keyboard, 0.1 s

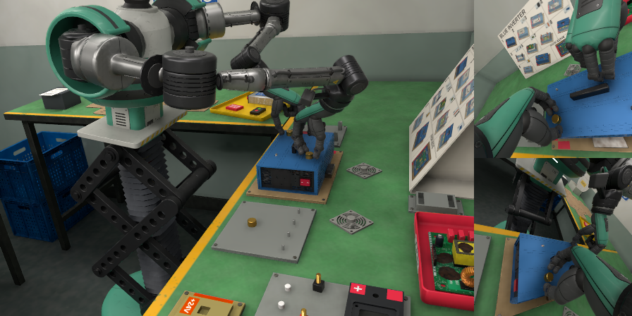R 140 401 907, 0 100 1, -57 0 82, 26, tips 15 26 124, 23 67 125, 7 68 125, -10 40 66, -22 39 59. L 110 403 1066, 1 100 0, -100 1 -1, 27, tips 15 -26 124, 24 -68 125, 6 -68 126, -10 -40 66, -22 -39 60. Base. Camera 492, -3 41 91, 100 8 0

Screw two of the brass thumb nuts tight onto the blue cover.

R> q10 L> r1 q10
